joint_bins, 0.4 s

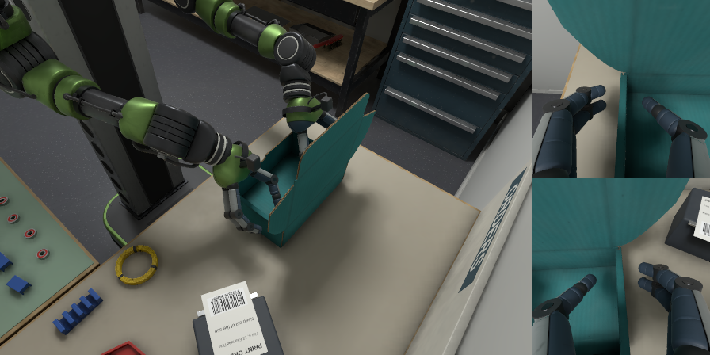R joints -14 -7 100 35 -50 73, 566 -90 888, 71 -8 -70, -1 -99 10, 58, tips 0 -44 145, 12 32 147, -12 31 146. L joints -4 -8 99 43 -54 59, 574 139 883, 74 6 -68, -1 -99 -10, 50, tips 0 38 145, 12 -30 147, -12 -28 147. Torso joints 709. Base. Camera 787 -359 1447, -39 48 -78, 76 65 2

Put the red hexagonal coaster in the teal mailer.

160 116 163 129 92 164 122 128 132 128 128 128 128 128 128 128 148 147 148 130 41 142 98 128 124 128 128 128 128 128 128 128 128 128 128 128
